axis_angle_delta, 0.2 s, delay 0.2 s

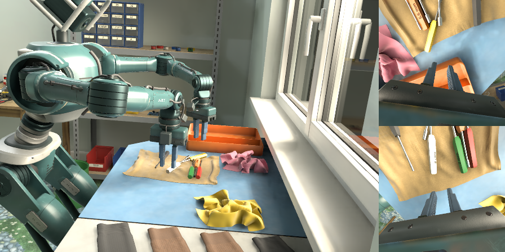R 416 -133 797, 1 1 -100, 99 -17 0, 27. L 505 138 812, 2 2 -100, -79 62 0, 27. Base. Camera 541 -1229 1242, -6 96 -28, 100 7 6

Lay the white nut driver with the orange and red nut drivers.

right position: 0.5 4.8 -0.6; rotation: 0.06 0.00 -1.00 7.0
left position: 0.6 0.8 0.5; rotation: -0.20 0.14 -0.97 5.1; gripper: 2.7
base: 0.0 0.0 0.0
